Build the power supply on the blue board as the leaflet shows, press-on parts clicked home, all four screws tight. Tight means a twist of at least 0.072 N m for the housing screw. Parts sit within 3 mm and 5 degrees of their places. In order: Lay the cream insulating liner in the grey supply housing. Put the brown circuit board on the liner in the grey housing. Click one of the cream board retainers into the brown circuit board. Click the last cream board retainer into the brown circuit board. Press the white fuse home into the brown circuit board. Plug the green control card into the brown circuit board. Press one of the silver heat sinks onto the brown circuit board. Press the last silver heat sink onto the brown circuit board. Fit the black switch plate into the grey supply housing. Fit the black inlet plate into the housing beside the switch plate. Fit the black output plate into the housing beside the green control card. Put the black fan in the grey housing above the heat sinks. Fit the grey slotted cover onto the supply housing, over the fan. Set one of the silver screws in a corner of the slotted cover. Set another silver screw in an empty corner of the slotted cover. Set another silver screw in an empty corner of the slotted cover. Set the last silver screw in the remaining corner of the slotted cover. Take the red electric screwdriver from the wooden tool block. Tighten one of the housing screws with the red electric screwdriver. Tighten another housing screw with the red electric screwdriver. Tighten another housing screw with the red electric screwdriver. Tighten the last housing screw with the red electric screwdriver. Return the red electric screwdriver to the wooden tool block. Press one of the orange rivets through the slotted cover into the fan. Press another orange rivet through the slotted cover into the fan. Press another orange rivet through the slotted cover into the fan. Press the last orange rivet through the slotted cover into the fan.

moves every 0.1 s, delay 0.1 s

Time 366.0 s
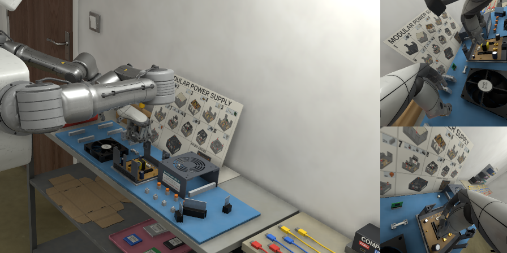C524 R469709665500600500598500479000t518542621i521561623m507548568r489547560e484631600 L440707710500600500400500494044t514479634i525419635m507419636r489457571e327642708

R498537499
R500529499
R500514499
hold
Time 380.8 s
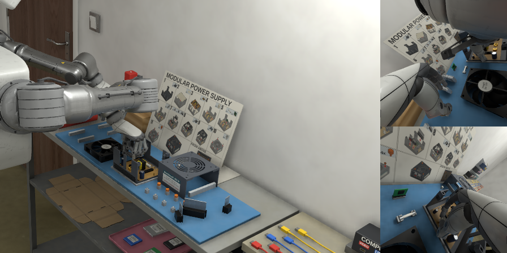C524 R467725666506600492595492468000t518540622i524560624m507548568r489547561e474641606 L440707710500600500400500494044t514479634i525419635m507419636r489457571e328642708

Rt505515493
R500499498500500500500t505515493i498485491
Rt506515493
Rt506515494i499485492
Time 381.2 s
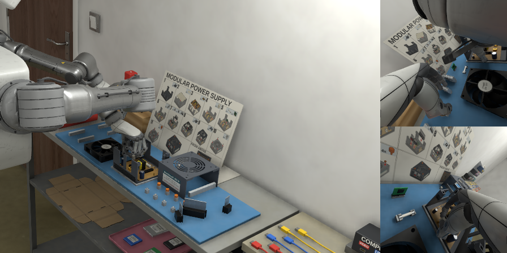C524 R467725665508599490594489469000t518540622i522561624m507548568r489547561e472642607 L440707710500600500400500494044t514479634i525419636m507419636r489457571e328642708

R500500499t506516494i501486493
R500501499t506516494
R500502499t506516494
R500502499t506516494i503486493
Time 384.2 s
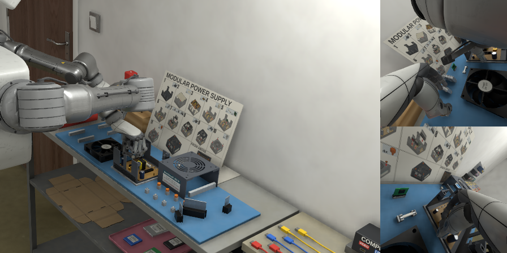C524 R467725666508599489594489469000t518540622i520561624m507548568r489547561e471642608 L440707710500600500400500494044t514479634i525419635m507419636r489457571e328642708

R495500496494500504500t506515493
R494501495493500505500t506515493
R495501494492500505500t506515493
R495501495493500505500t506515493
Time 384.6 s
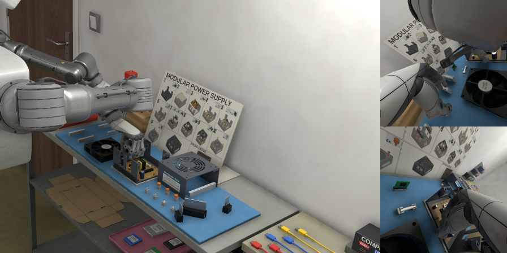C524 R464725664501598480595493470000t518540622i520561624m507548568r489547561e469642609 L440707710500600500400500494044t514479634i525419635m507419636r489457571e328642708

R496500496496500504500t506515493
Rt506515493
Rt506515494
Rt506515494
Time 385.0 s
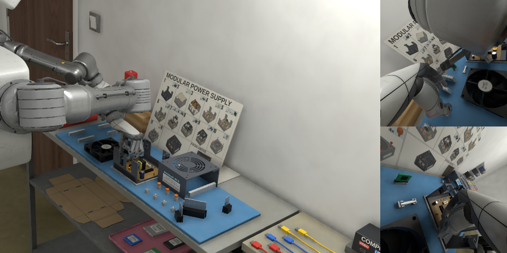C524 R463725663497597475595496470000t518540622i520561624m507548568r489547561e468643609 L440707710500600500400500494044t514479634i525419635m507419636r489457571e328642708

Rt506515493
R500495499t506515493
R501490499500500499500t506515493
R501484498t506515493e499487505
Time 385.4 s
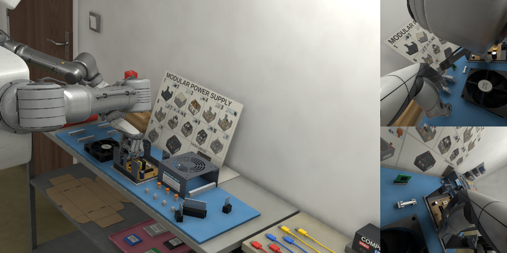C524 R463724663497597475595495470000t518540622i520561624m507548568r489547561e468643609 L440707710500600500400500494044t514479634i525419635m507419636r489457571e328642708

R501479497499499500500t506515493e501483504
R507476495497497500500t506515493e504477501
R517477492494494500500t506515493e506477500
R526482488491490500500t505515494e510480496
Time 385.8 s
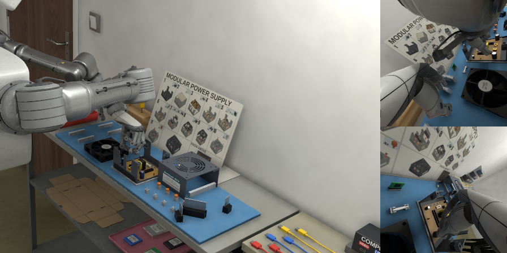C524 R465716662498596472596494473000t518540622i520561624m507548568r489547561e470635609 L440707710500600500400500494044t514479634i525419635m507419636r489457571e327642708

R532486485489488500500t505515494
R535487484488487500500t505515494
R534489483488487500500t506515493
R533488484488487499500t506515493
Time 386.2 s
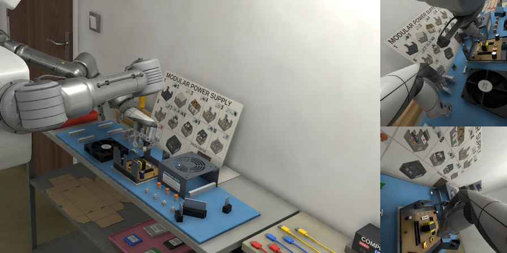C524 R479710655504590458599492492000t518540623i520561624m507548568r489547561e476627606 L440707710500600500400500494044t514479634i525419636m507419636r489457571e328642708

R532488484489487499500t506515493
R533488484489487499500t506515493
R534489484488487499500t505515493
R533489484488487499500t505515493
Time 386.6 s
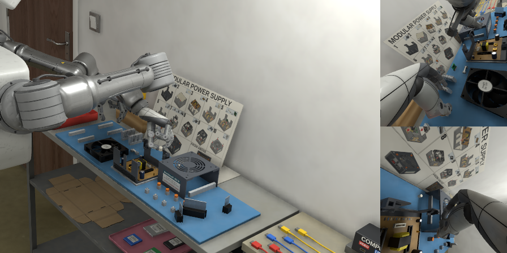C524 R493705648514582445599492512000t518540622i520561624m507548568r489547561e482621602 L440707710500600500400500494044t514479634i525419636m507419636r489457571e327642707

R532488484489487500500t505515493
R533488483489487500500t505515493
R532489484489488499500t505515493
R528492486491490499500t505515493
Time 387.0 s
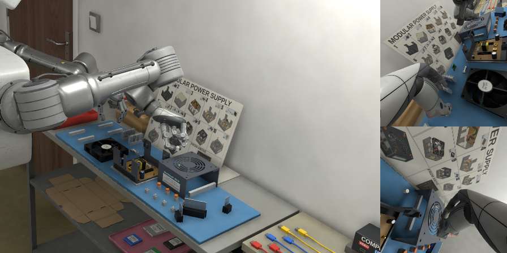C524 R507700641525572435595496532000t518540622i520561624m507548568r489547561e488615596 L440707710500600500400500494044t514479634i525419635m507419636r489457571e327642708

R522496488493491500500t505515493
R516501491494493500500t505515494
R511506493496495499500t505515494
R506511495t505515494
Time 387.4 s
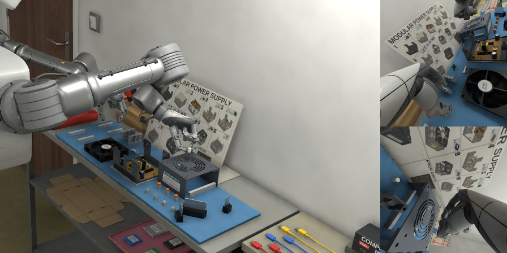C524 R516700637533565431590500543000t518540622i520561624m507548568r489547561e491612592 L440707710500600500400500494044t514479634i525419635m507419636r489457571e327642707

R502515497500499500500t505515493
R501516498t505515493
R500514499t505515493
R499509499t505515493
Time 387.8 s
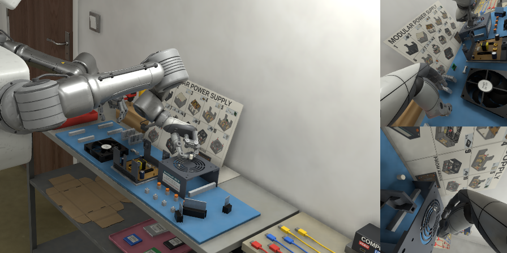C524 R517706636534564431590500544000t518540622i520561624m507548568r489547561e491616593 L440707710500600500400500494044t514479634i525419636m507419636r489457571e327642707

Rt505515493
R500499498t505515493
Rt505515493
R500500498t505515493
R500502499t505515493
